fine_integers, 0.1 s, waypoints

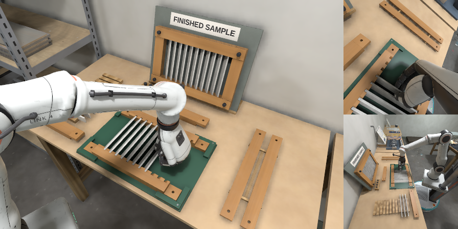R 538 118 36, -25 53 -81, 33 -74 -58, 8, tips 20 52 176, 34 81 178, 8 81 178, -14 61 80, -31 59 72. Base. Camera 283 -320 736, 40 58 -71, 82 -57 0
53767,11807,3567,-24718,-5259,1820,770,2048,5205,17622,3367,8080,17819,798,8130,17829,-1418,6060,7980,-3111,5946,7244,0,0,0

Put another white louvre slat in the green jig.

53977,11415,4274,-24696,-5362,1838,896,2050,5037,17620,3355,8002,17823,801,8049,17823,-1424,6008,8084,-3073,5891,7390,-6,17,0
